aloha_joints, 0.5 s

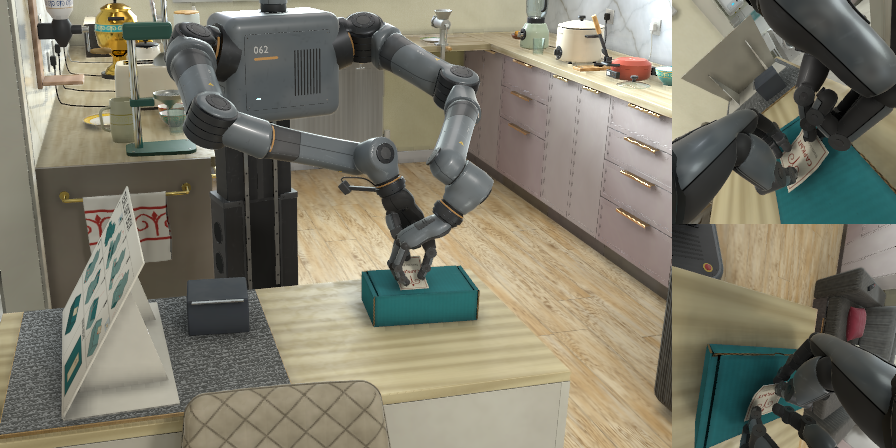R joints 67 27 -90 99 45 -55 -31, 526 89 991, 65 -20 -74, -33 80 -51, 0, tips 16 41 123, 24 50 125, 6 45 63, -14 43 57. L joints 64 37 -72 67 115 -65 -77, 582 66 975, -4 -1 -100, 28 96 -2, 23, tips 17 -27 123, 25 -66 124, 6 -67 124, -14 -67 121. Torso joints 829. Base. Camera 1988 -835 1686, -84 43 -34, 46 89 0
[1.109, 0.641, -1.250, 1.171, 2.011, -1.130, -1.343, 0.24, 0.017, -0.027, 0.123, 0.025, -0.066, 0.124, 0.006, -0.067, 0.124, -0.014, -0.067, 0.121, 1.176, 0.477, -1.566, 1.731, 0.792, -0.959, -0.544, 0.00, 0.016, 0.041, 0.123, 0.024, 0.050, 0.125, 0.006, 0.045, 0.063, -0.014, 0.043, 0.057, 0.829, 0.000, 0.000, 0.000]

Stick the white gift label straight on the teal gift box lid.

[1.087, 0.616, -1.248, 1.135, 2.002, -1.123, -1.370, 0.24, 0.017, -0.027, 0.123, 0.025, -0.066, 0.124, 0.006, -0.067, 0.124, -0.015, -0.067, 0.121, 1.176, 0.477, -1.565, 1.728, 0.795, -0.957, -0.547, 0.00, 0.020, 0.051, 0.120, 0.023, 0.039, 0.121, 0.006, 0.045, 0.063, -0.013, 0.043, 0.056, 0.829, 0.000, 0.000, 0.000]
